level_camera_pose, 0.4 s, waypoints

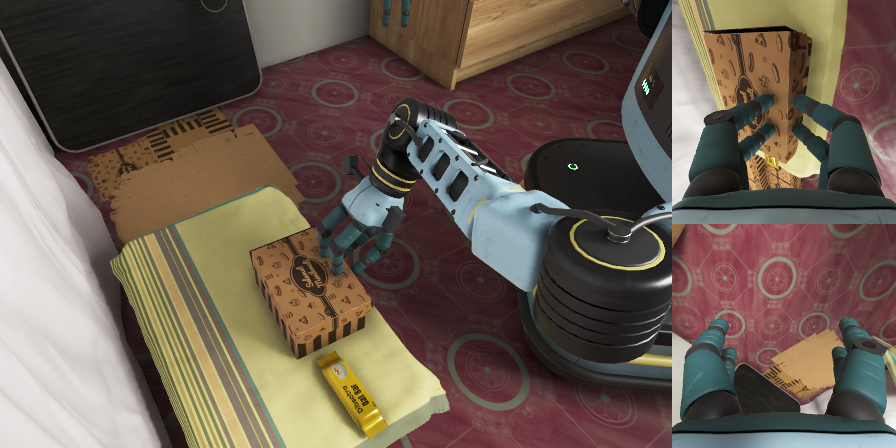R 128 454 1042, 0 100 0, -10 0 -99, 112, tips 19 -66 131, 19 66 131, -19 66 131, -19 -66 131. L 10 568 453, -44 87 -24, 76 50 41, 19, tips 18 17 131, 19 -18 131, -19 -18 131, -19 17 131. Camera 841, 0 74 68, 100 0 0
R532614510500600500490500401112t500500500i500500500m500500500r500500500 L503642363456587476576550541019t500500500i500500500m500500500r500500500

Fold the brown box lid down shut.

R532613510500600500490500401112 L502646363437570466561572533020
